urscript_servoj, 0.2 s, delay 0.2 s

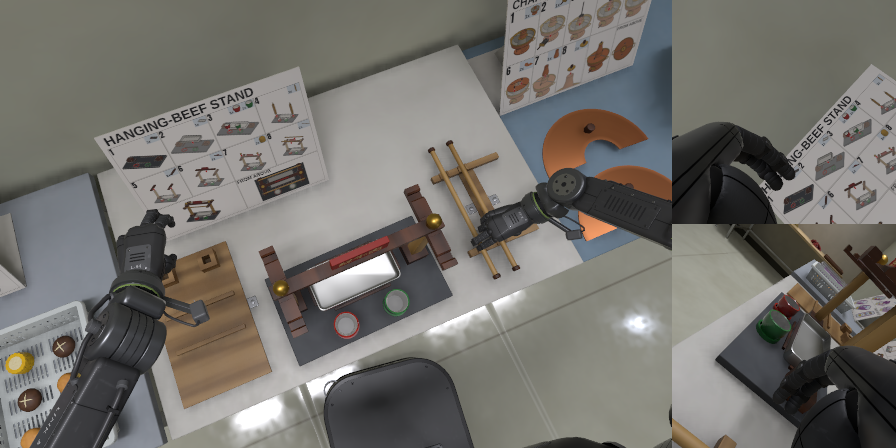R joints 67 55 -107 77 141 -52 -108, 441 -247 98, -1 13 -99, -13 98 13, 40, tips 13 13 104, 20 66 105, 6 65 105, -8 34 56, -18 33 50. L joints 109 86 -113 123 47 -41 53, 520 343 371, 34 -3 -94, -93 8 -34, 40, tips 12 -13 104, 20 -65 105, 5 -66 105, -8 -33 56, -18 -33 50. Torso joints 842. Base. Camera 289 138 1047, 27 -7 -96, -25 -97 0
servoj([1.1775, 0.9564, -1.8710, 1.3480, 2.4651, -0.9078, -1.8884]) # right
rq_move(128) # right
set_thumb([0.013, 0.013, 0.104]) # right
set_index([0.020, 0.066, 0.105]) # right
set_middle([0.006, 0.065, 0.105]) # right
set_ring([-0.008, 0.034, 0.056]) # right
set_little([-0.018, 0.033, 0.050]) # right
servoj([1.8963, 1.4947, -1.9699, 2.1408, 0.8135, -0.7190, 0.9191]) # left
rq_move(129) # left
set_thumb([0.012, -0.013, 0.104]) # left
set_index([0.020, -0.065, 0.105]) # left
set_middle([0.005, -0.066, 0.105]) # left
set_ring([-0.008, -0.033, 0.056]) # left
set_little([-0.018, -0.033, 0.050]) # left
set_torso([0.842])
set_base([0.000, 0.000, 0.0000])

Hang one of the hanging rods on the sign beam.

servoj([1.1882, 0.9698, -1.8791, 1.3865, 2.4495, -0.8861, -1.8673]) # right
set_index([0.021, 0.065, 0.105]) # right
set_ring([-0.008, 0.034, 0.055]) # right
set_little([-0.017, 0.032, 0.050]) # right
servoj([1.8997, 1.5218, -1.9686, 2.1511, 0.8225, -0.7115, 0.8990]) # left
rq_move(128) # left
set_thumb([0.013, -0.012, 0.105]) # left
set_base([0.056, -0.059, 0.0000])
